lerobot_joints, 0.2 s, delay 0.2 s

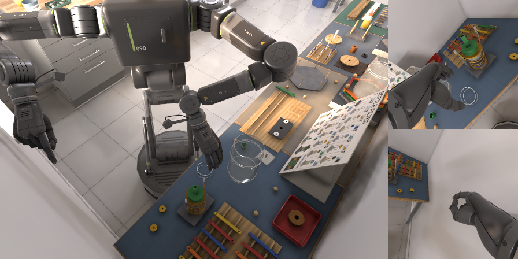R joints 126 80 -123 126 -114 50 -136, 438 -303 312, 17 4 -98, 96 21 18, 0, tips 32 78 95, 29 110 122, 6 40 64, -10 37 59, -22 37 54. L joints 87 36 -113 120 41 -88 121, 419 156 135, 0 0 -100, -88 -47 0, 78, tips 15 0 125, 22 -93 126, 4 -93 125, -13 -93 122, -28 -94 107. Torso joints 378. Base. Camera 865 93 893, -61 4 -79, 9 100 -2
{"right_j1.pos": 125.5, "right_j2.pos": 80.1, "right_j3.pos": -122.9, "right_j4.pos": 126.0, "right_j5.pos": -114.3, "right_j6.pos": 50.0, "right_j7.pos": -136.5, "right_grip.pos": 0, "right_thumb_x.pos": 32.5, "right_thumb_y.pos": 78.1, "right_thumb_z.pos": 94.6, "right_index_x.pos": 28.6, "right_index_y.pos": 109.9, "right_index_z.pos": 121.5, "right_middle_x.pos": 5.5, "right_middle_y.pos": 40.1, "right_middle_z.pos": 64.2, "right_ring_x.pos": -10.0, "right_ring_y.pos": 37.5, "right_ring_z.pos": 59.0, "right_little_x.pos": -22.1, "right_little_y.pos": 37.4, "right_little_z.pos": 54.4, "left_j1.pos": 86.8, "left_j2.pos": 36.5, "left_j3.pos": -112.6, "left_j4.pos": 120.2, "left_j5.pos": 41.4, "left_j6.pos": -88.4, "left_j7.pos": 121.2, "left_grip.pos": 81, "left_thumb_x.pos": 14.7, "left_thumb_y.pos": 0.1, "left_thumb_z.pos": 124.7, "left_index_x.pos": 21.6, "left_index_y.pos": -92.7, "left_index_z.pos": 125.5, "left_middle_x.pos": 3.8, "left_middle_y.pos": -93.3, "left_middle_z.pos": 125.2, "left_ring_x.pos": -12.6, "left_ring_y.pos": -93.5, "left_ring_z.pos": 121.9, "left_little_x.pos": -27.6, "left_little_y.pos": -94.5, "left_little_z.pos": 107.3, "t1.pos": 378.1, "forward.pos": 0.0, "left.pos": 0.0, "turn_left.pos": 0.0}

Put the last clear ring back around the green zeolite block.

{"right_j1.pos": 125.5, "right_j2.pos": 80.1, "right_j3.pos": -122.9, "right_j4.pos": 126.0, "right_j5.pos": -114.3, "right_j6.pos": 50.1, "right_j7.pos": -136.5, "right_grip.pos": 0, "right_thumb_x.pos": 32.4, "right_thumb_y.pos": 78.3, "right_thumb_z.pos": 94.4, "right_index_x.pos": 28.6, "right_index_y.pos": 110.0, "right_index_z.pos": 121.4, "right_middle_x.pos": 5.5, "right_middle_y.pos": 39.9, "right_middle_z.pos": 65.0, "right_ring_x.pos": -10.0, "right_ring_y.pos": 37.7, "right_ring_z.pos": 59.1, "right_little_x.pos": -21.7, "right_little_y.pos": 37.5, "right_little_z.pos": 55.2, "left_j1.pos": 79.2, "left_j2.pos": 35.3, "left_j3.pos": -118.3, "left_j4.pos": 116.1, "left_j5.pos": 31.3, "left_j6.pos": -83.1, "left_j7.pos": 125.2, "left_grip.pos": 81, "left_thumb_x.pos": 15.0, "left_thumb_y.pos": 0.4, "left_thumb_z.pos": 124.6, "left_index_x.pos": 21.6, "left_index_y.pos": -93.4, "left_index_z.pos": 125.5, "left_middle_x.pos": 3.9, "left_middle_y.pos": -93.5, "left_middle_z.pos": 125.2, "left_ring_x.pos": -12.6, "left_ring_y.pos": -93.6, "left_ring_z.pos": 121.9, "left_little_x.pos": -27.5, "left_little_y.pos": -94.7, "left_little_z.pos": 107.2, "t1.pos": 378.0, "forward.pos": -0.1, "left.pos": 0.0, "turn_left.pos": 0.0}
